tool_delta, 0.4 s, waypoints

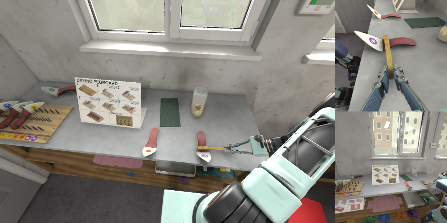R 347 733 355, -78 60 19, 4 -25 97, 13. Base. Head 6 49. Camera 763, 0 75 66, 100 0 0

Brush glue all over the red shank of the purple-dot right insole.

R506501504500502500497 B500500500 E499500
